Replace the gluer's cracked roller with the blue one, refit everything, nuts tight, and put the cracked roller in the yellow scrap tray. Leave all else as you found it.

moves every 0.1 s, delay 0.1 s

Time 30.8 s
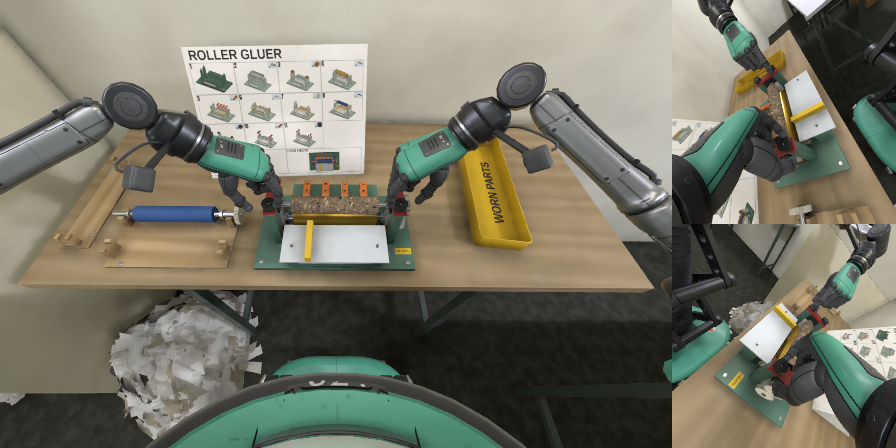C557 R533594322499600500401499484021t514525624i514579626m507543574r490540566l479539560e609565266 L463592324501600500401501485021t516475624i515422626m506457574r490460566l479461559e382553264 E500550

R471500491500502499500i502488498 L529500510i500511499
R475500503500502500500i500495499 L525500497500502500500i500504499
R493500515500502500500i500501500 L507499485500502500500i500499500
R498499520500502500500i499503501 L502499478500502500500
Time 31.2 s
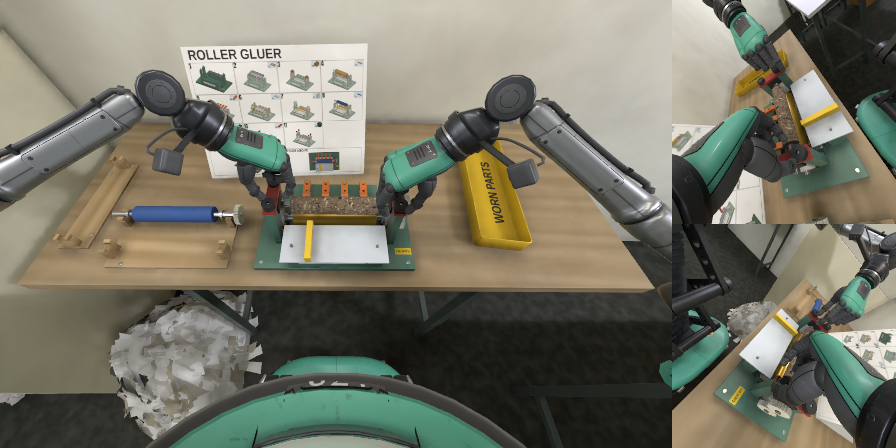C557 R526594320500600500401500486017t517523624i516567624m506543574r490540566l479539560e605567269 L470593327500600500401500487018t514478624i515432625m506457574r490460566l479461559e387555269 E500550

R495499521500502500500t493502500 L506500477500502500500t505497500
R509500516500502501500t492506499 L491500484500502499500t507493500
R529500508500502501500t494509499 L470500493500502500500t505492499
R525500495501502500500t499504500 L475499505500503500500t501498500
